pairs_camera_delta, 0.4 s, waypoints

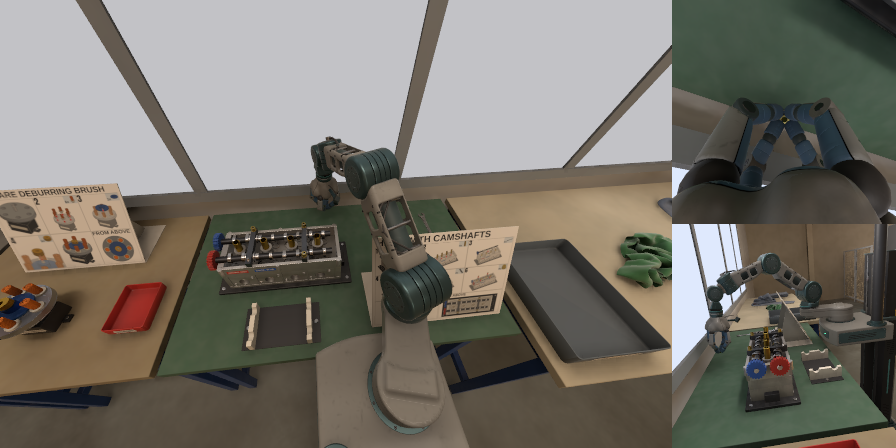R -49 -79 947, -3 58 82, -96 -24 13, 9, tips 0 -14 157, 14 0 157, 0 14 157, -13 0 157. Base. Head -6 49. Camera 743, 0 -66 -75

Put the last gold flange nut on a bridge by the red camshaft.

position x=-37 y=+6 z=-74 rotation rx=+11.4 ry=-16.9 rz=-20.3 grip=-9 thumb thumb_x=+0 thumb_y=+9 thumb_z=-4 index index_x=-14 index_y=+0 index_z=-7 middle middle_x=+0 middle_y=-15 middle_z=-8 ring ring_x=+14 ring_y=+0 ring_z=-7 | head pan=-0.2 tilt=+0.0
